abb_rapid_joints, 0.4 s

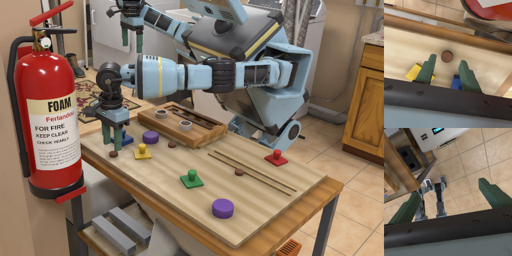R joints 155 59 -85 120 -61 108 -114, 394 -271 1017, 0 0 -100, 0 -100 0, 110. L joints 134 13 -102 44 103 -89 41, 693 170 858, 0 0 -100, 18 -98 0, 44. Torso joints 282. Base. Camera 1115 1125 1415, -54 -72 -44, -81 58 5
T_ROB_R: MoveAbsJ [154.8,59.4,-85.4,119.9,-60.5,107.7,-114.2], vmax, fine, tool0;
T_ROB_R: g_MoveTo 110.0;
T_ROB_L: MoveAbsJ [133.8,13.2,-102.2,44.4,103.2,-89.0,40.7], vmax, fine, tool0;
T_ROB_L: g_MoveTo 43.8;
Set_torso [282.1];
Set_base [0.0,0.0,0.0];

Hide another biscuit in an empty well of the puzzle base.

T_ROB_R: MoveAbsJ [154.7,59.4,-85.4,119.8,-60.6,107.7,-114.2], vmax, fine, tool0;
T_ROB_L: MoveAbsJ [131.7,13.9,-102.2,45.8,102.0,-87.1,41.4], vmax, fine, tool0;
T_ROB_L: g_MoveTo 19.2;
Set_base [-0.1,0.1,0.0];
